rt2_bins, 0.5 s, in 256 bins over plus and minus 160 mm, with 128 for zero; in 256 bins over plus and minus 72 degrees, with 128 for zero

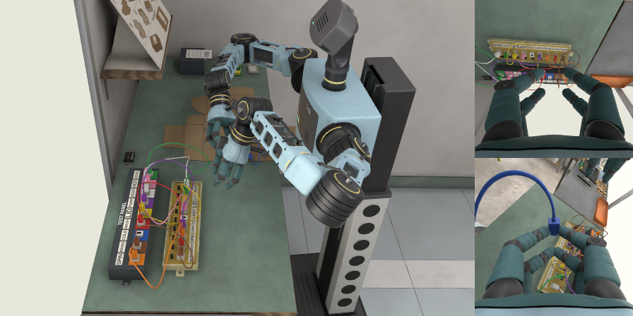R 359 10 230, -1 82 -57, 86 30 41, 9, tips 18 -12 130, 19 13 130, -19 5 128, -19 -5 128. L 385 192 283, 34 0 -94, 4 100 1, 27, tips 19 22 131, 19 -21 131, -19 -22 131, -19 22 131. Base. Camera 503 1174 1173, -12 -76 -64, -99 13 4

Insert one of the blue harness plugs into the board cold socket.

0 142 178 99 132 160 109 255 128 128 128 128 128 128 128 128 128 128 128 128 118 86 134 127 122 130 193 128 128 128 128 128 128 128 128 128 128 128 128 128 128 128
